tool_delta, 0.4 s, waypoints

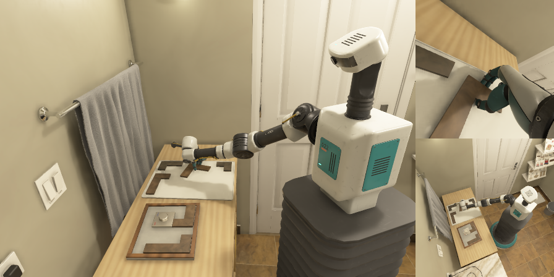R -110 842 1332, 0 100 0, 34 0 94, 39, tips 15 18 125, 23 71 125, 6 71 125, -10 40 65, -21 39 58. Base. Camera 861, -3 45 89, 100 6 0

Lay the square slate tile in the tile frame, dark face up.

R500500487499500500484t503540486i498480494m499480492r500500496l501500497 B500500500
